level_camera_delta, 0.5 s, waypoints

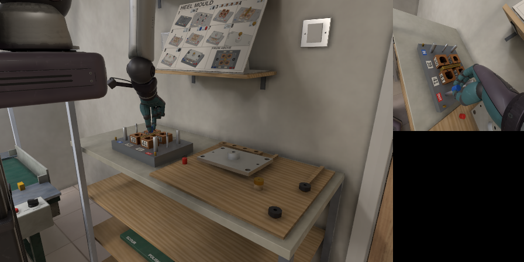R -166 246 857, 2 100 1, 4 -1 100, 10, tips 15 35 123, 23 60 125, 6 60 125, -10 43 56, -22 42 51. Base. Camera 380, 0 29 96, 100 1 0

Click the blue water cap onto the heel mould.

R350501616503464496490t501510497i499495498m500494497r500500500l501499501 B500500500
